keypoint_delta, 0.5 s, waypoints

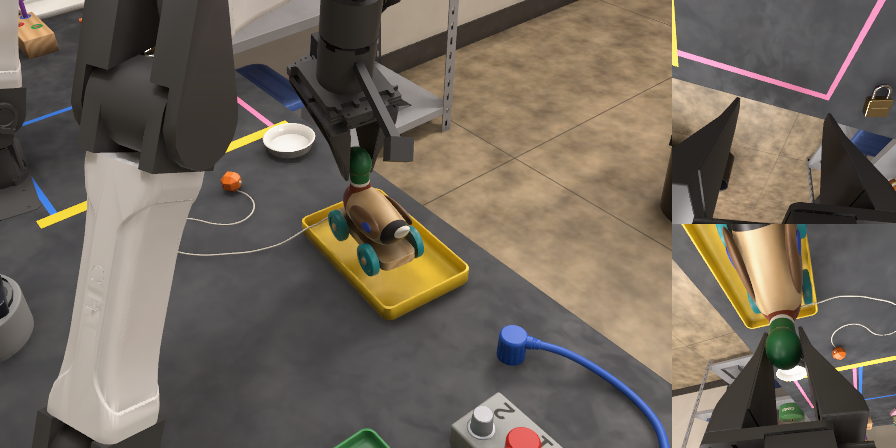R 4 453 646, -11 97 21, -88 1 -47, 26. L -248 431 1042, 4 100 1, -67 2 74, 75. Camera 578, -3 64 77, 100 4 0

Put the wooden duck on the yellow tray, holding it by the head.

R519502495489500495507500503 L500500500500500500500500500
